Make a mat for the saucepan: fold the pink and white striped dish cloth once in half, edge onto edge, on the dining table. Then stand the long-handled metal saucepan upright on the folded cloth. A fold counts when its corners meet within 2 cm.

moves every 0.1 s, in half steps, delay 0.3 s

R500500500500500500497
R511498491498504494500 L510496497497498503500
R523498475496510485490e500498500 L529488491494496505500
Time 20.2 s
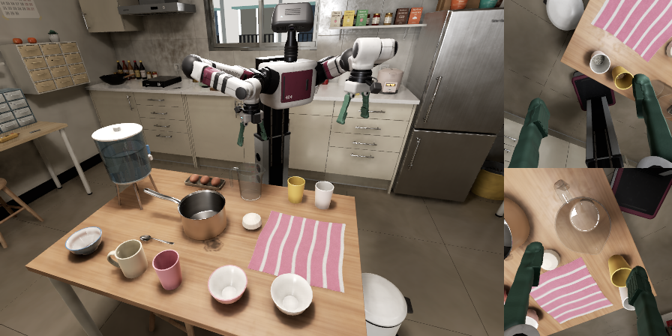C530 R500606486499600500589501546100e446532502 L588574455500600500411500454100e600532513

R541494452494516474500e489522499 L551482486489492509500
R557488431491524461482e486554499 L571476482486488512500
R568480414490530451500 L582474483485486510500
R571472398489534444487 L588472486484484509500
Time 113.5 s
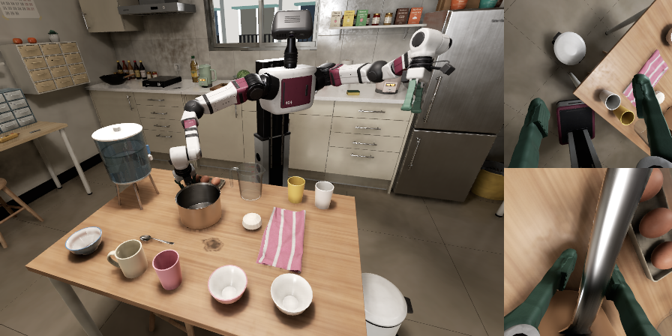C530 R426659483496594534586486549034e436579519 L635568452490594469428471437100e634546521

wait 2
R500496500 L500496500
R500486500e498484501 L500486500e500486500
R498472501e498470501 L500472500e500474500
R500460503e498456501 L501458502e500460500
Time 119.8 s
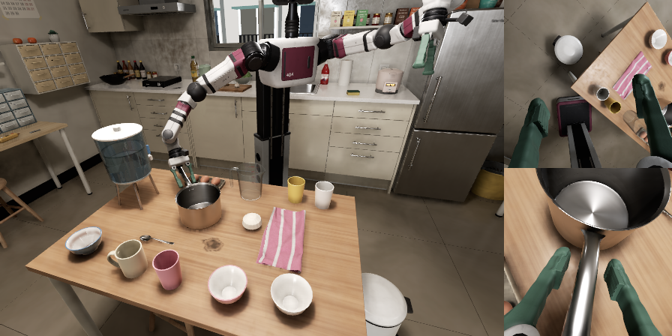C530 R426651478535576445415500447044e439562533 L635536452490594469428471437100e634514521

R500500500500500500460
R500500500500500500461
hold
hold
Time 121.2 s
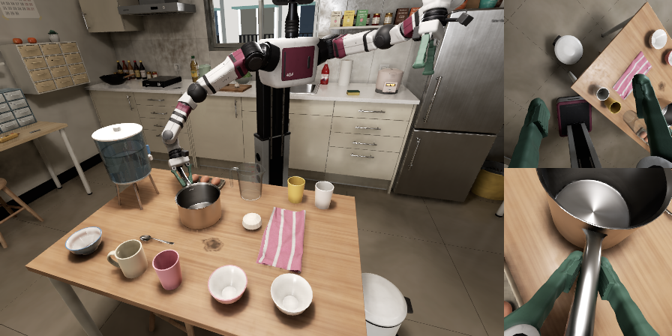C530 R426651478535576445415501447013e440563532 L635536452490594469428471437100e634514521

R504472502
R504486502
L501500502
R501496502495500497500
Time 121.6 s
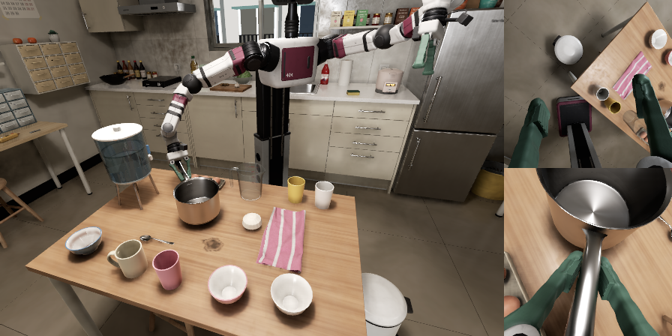C530 R426644478534577446415500447013e435554535 L634536452490594469428471437100e634514521

hold
R503496500495500497500
hold
hold
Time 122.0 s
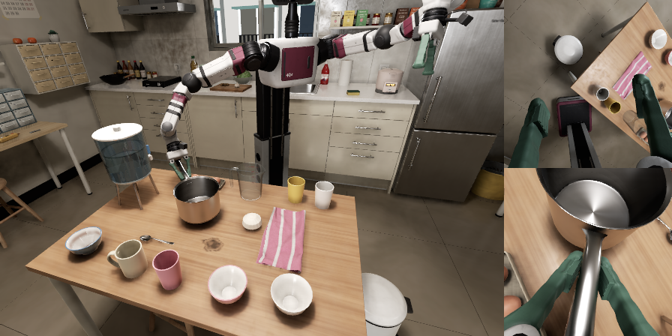C530 R426643478535576446415500447013e435553535 L634536452490594469428471437100e634514521

hold
R503496503495500497500
R509488498495498497500
R518472487496494498500
R532460479496488498500
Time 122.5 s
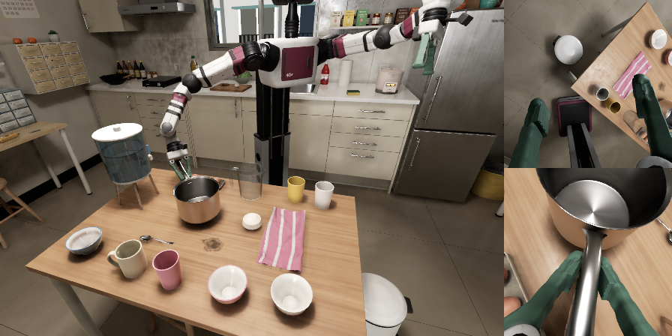C530 R426643478535576445415500447013e435553535 L634536452490594469428471437100e634514521

R542454470495482497500
R553458460495478497500
R562468453496474498500
R570480449497472497500
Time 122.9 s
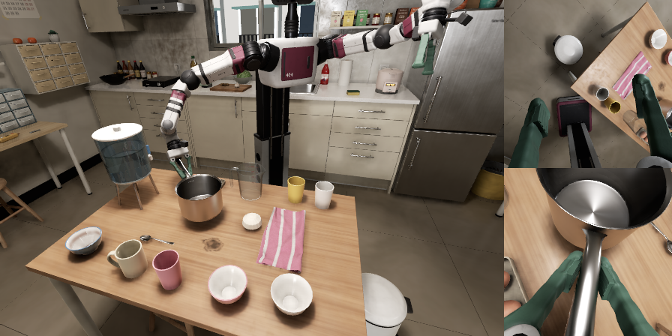C530 R429639475537576446418500443013e433548534 L634536452490594469428471437100e634514521

R576490444495472494500
R580494443493474495500
R583496446493478495500
R582496449493480495500
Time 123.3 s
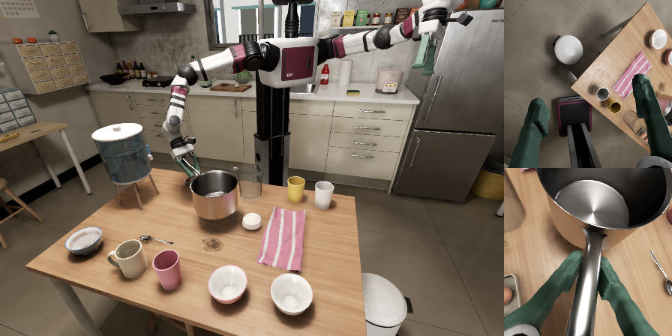C530 R442632465546577456431500428013e433544528 L634536452490594469428471437100e634514521

R585496449495480494500
R586494451495482494500
R588494455495488494500
R589494459495490494500
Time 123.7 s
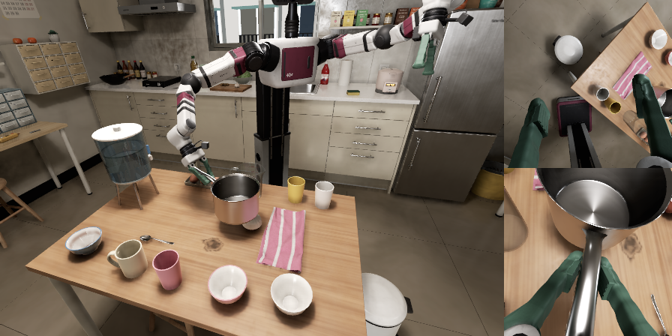C530 R459632452554576464445500416013e437553522 L634536452490594469428471437100e634514521

R590494461496490493500
R588496462496490493500
R587500463495492494500
R571512469495494494500
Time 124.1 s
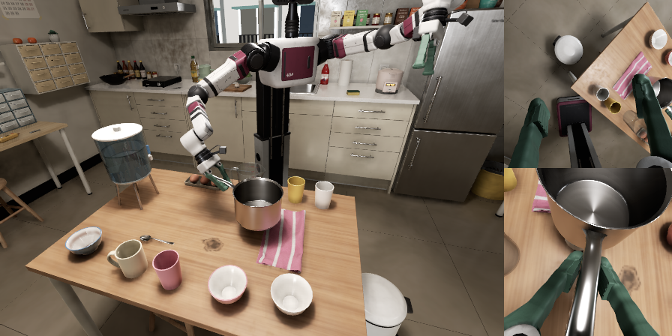C530 R478633442557577470455499411013e445564515 L634536451490594469428471437100e634514521

R549532480496496493500
R526546491
R509548498
R500542503
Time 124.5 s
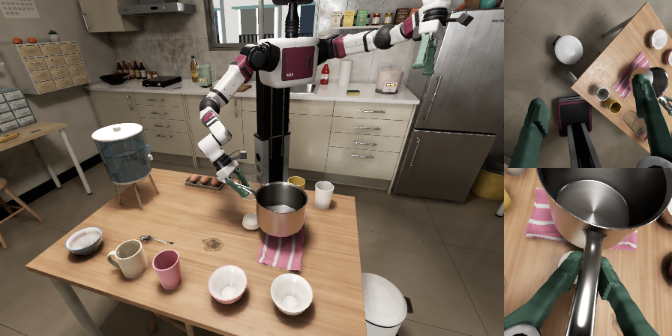C530 R496634433559576474461499408013e457576508 L635536452490594469428471437100e634514521

R498532504
R500522503
R500518503
R503512503
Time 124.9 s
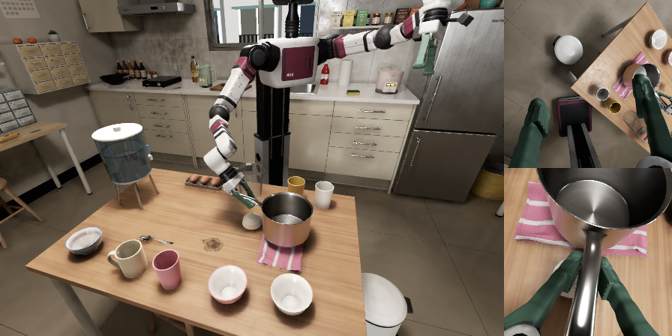C530 R499645431560576474461499408013e466581505 L635536451490594469428471437100e634514521

R501504504500500497500
hold
hold
R500498503503500500533
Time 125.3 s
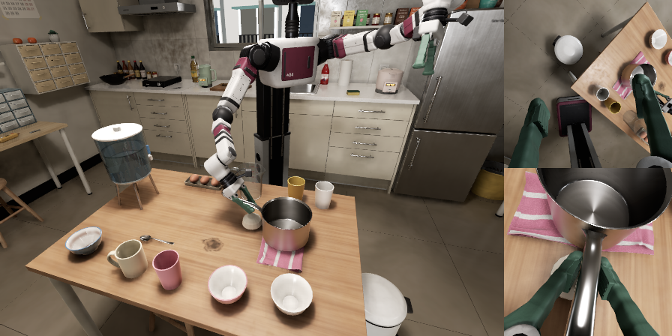C530 R499651432560575474461499408013e470583503 L635536452490594469428471437100e634514521

hold
hold
hold
hold
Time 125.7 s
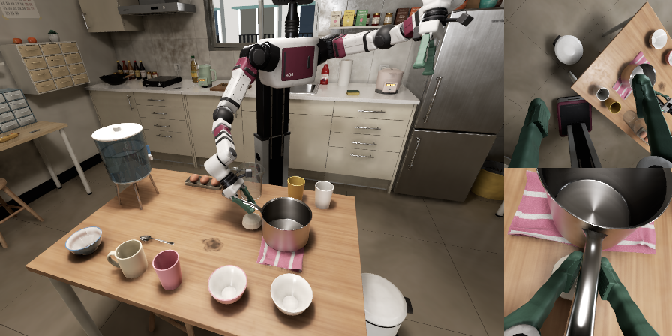C530 R499651432560576475461500408013e470582502 L634536452490594469428471437100e634514521

R500500500
hold
hold
R500496500
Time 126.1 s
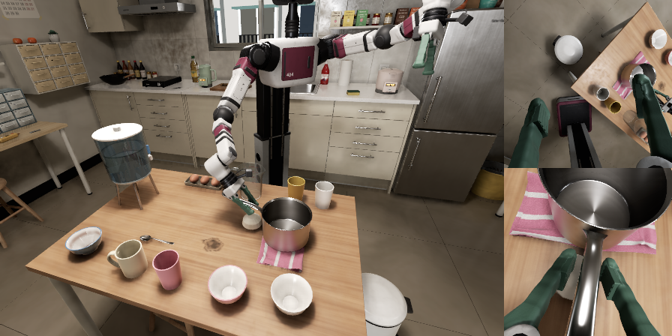C530 R499651432560576475461500408030e470582502 L635536452489594469428471437100e634514521

R500480500
R498462501
R495448504
R491438505
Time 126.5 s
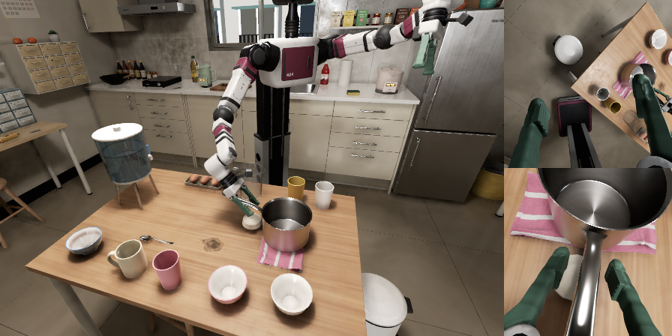C530 R499651432560576475461501408046e470582502 L635536452489594469428471437100e634514521

R481430508
R472426510
R471428512
R471434512499498498500
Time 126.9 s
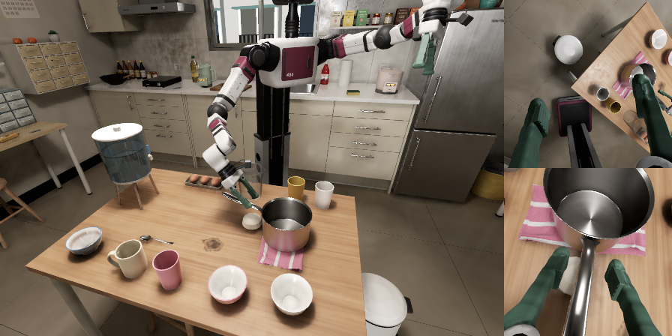C530 R499642432560576475461500408046e463579506 L635536452489594469428471437100e634514521

R478450511
R485466507
R494482502
hold
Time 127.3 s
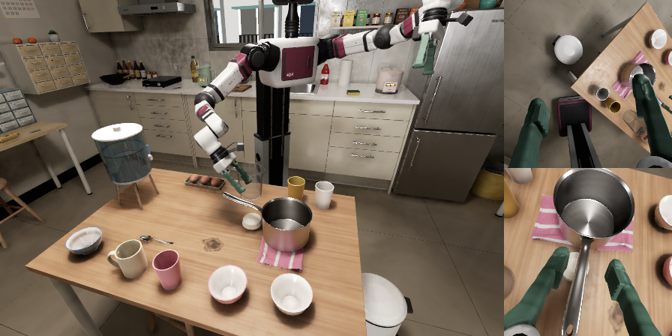C530 R492624435560576475461500408046e450567509 L634536452489594469428471437100e634514521

hold
hold
hold
hold
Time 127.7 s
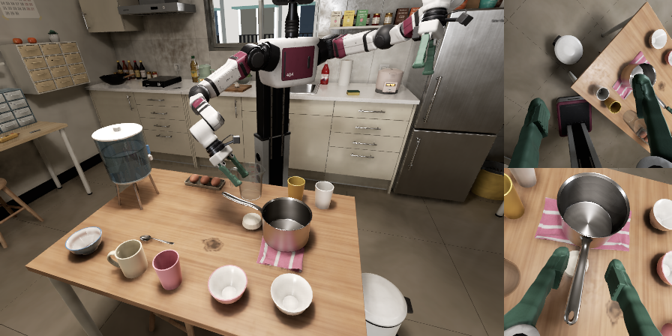C530 R490620436560576475462500408046e446562509 L635536452489594469428471437100e634514521

hold
hold
hold
hold
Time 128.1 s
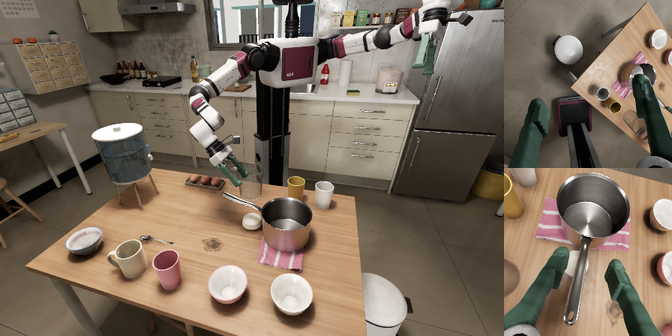C530 R490620436561576475462500408046e446562509 L635536452490594469428471437100e634514521

hold
hold
hold
hold
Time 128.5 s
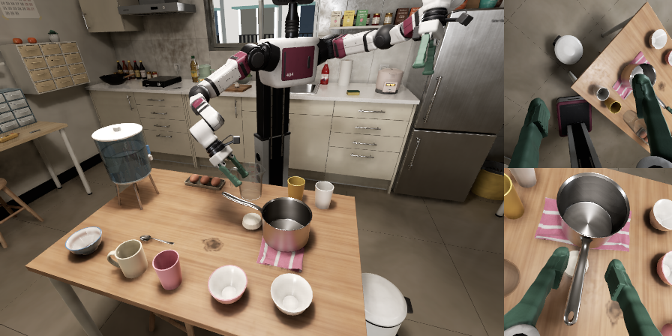C530 R490620436561576475462500408046e446562509 L635536452490594469428471437100e634514521

done
